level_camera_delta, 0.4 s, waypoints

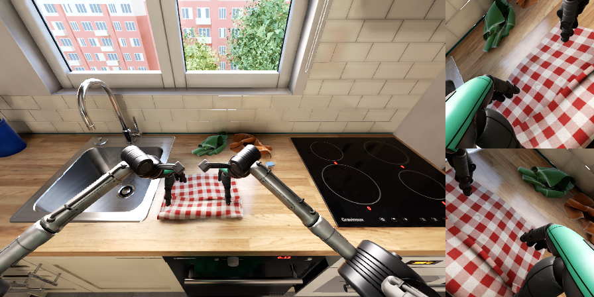R 6 498 375, -8 98 -17, -21 15 97, 96, tips 15 -12 123, 21 106 124, 4 107 126, -13 107 121, -28 104 102. L -165 498 370, 6 98 -18, -23 -16 -96, 96, tips 15 12 123, 21 -104 125, 4 -106 126, -13 -107 122, -28 -104 102. Base. Head 0 39. Camera 714, 0 64 77, 100 0 0

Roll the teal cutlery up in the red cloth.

R492500490504500504500t500500501i500500500m500500500r500500500l500500500 L509499490502499495500t500500500i500498500m500500500r500499500l500499500 E501500
